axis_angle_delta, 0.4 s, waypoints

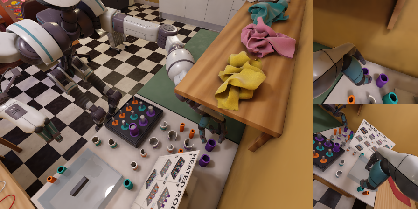R 490 -456 243, 1 -1 -100, 100 0 1, 29, tips 21 24 153, 22 91 155, 9 55 92. L 1009 -108 89, 31 -56 -77, -87 -49 0, 30, tips 22 -23 153, 22 -93 155, 9 -54 93. Base. Camera 960 -480 722, -33 53 -78, 87 50 -3

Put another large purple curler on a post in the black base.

right position: 0.0 0.0 0.0; gripper: 2.9; thumb: 0.0 -0.1 0.0; index: 0.0 0.0 0.0; middle: 0.0 0.0 0.0
left position: 0.2 0.4 -2.9; thumb: 0.0 0.0 0.0; index: -0.1 -0.1 0.0; middle: 0.0 0.0 0.0
base: 0.0 0.0 0.0
